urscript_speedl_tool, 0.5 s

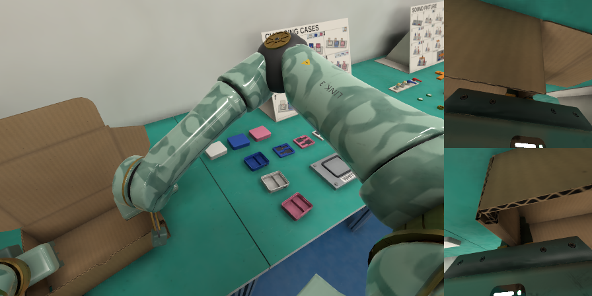R -176 442 279, -29 87 40, -80 1 -60, 10. L -351 443 137, -34 83 45, -80 0 -61, 2. Base. Camera 467, 0 69 72, 100 0 0

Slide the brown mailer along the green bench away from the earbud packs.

speedl(in_tool([0.008, 0.001, 0.015, 0.00, 0.00, 0.00]), a=5) # right
rq_move(235) # right
speedl(in_tool([0.000, 0.000, 0.000, 0.00, 0.00, 0.00]), a=5) # left
rq_move(255) # left
set_base([0.000, 0.000, 0.000])
